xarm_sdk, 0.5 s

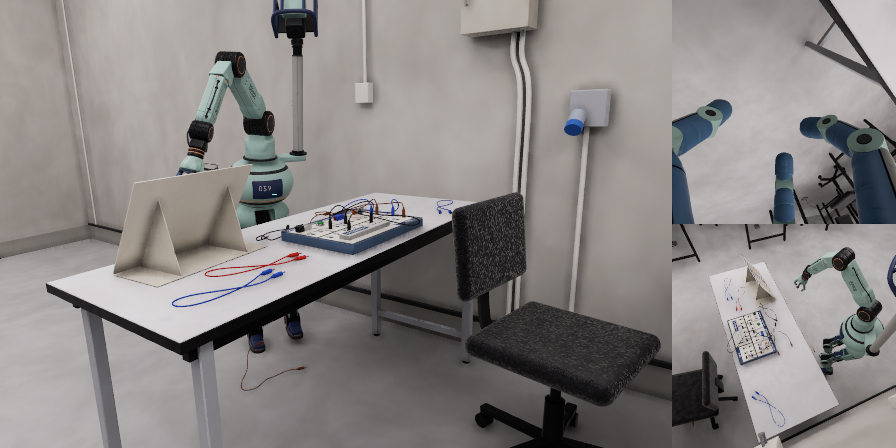R 443 -410 880, 22 -34 -91, 53 -74 41, 57, tips 0 -59 146, 22 12 146, -21 13 147. Base. Camera 2274 -574 1174, -90 37 -23, 39 92 -3
arm.set_servo_cartesian([443.3, -409.9, 880.3, 155.8, 0.9, 35.2])
arm.set_gripper_position(340)
arm.move_thumb(0.0, -59.3, 146.3)
arm.move_index(21.8, 12.5, 146.4)
arm.move_middle(-21.5, 12.7, 146.7)
base.move(0.0, 0.0, 0.0)

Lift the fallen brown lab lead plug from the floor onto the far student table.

arm.set_servo_cartesian([443.5, -410.1, 880.2, 155.8, 1.0, 35.1])
arm.set_gripper_position(339)
arm.move_thumb(0.0, -59.2, 147.1)
arm.move_index(21.5, 12.2, 146.3)
arm.move_middle(-21.1, 12.6, 146.6)
base.move(-16.8, 20.9, -13.3)
